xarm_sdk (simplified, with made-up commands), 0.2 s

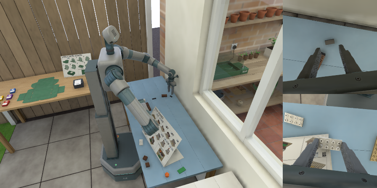R 253 -172 93, 0 0 -100, -10 99 0, 63. L 621 312 67, -1 0 -100, 47 -88 0, 50. Base. Camera 238 -1368 1358, 2 80 -60, 99 -7 -7
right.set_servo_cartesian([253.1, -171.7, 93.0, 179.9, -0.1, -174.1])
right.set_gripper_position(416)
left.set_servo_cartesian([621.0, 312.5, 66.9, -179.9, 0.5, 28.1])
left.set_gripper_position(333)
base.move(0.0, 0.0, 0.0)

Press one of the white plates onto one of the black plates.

right.set_servo_cartesian([249.1, -87.7, 98.4, 179.9, -0.1, -172.4])
right.set_gripper_position(350)
left.set_servo_cartesian([629.8, 316.6, 58.1, -179.9, -0.1, 30.0])
